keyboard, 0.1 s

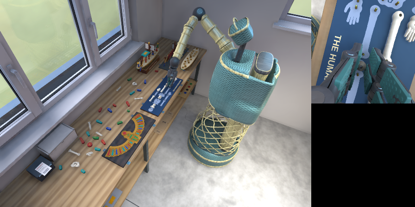R 152 1305 1460, -14 96 -24, -88 0 48, 15. Base. Camera 1348, 1 73 68, 100 -1 0

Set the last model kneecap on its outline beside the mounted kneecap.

> f2 x4
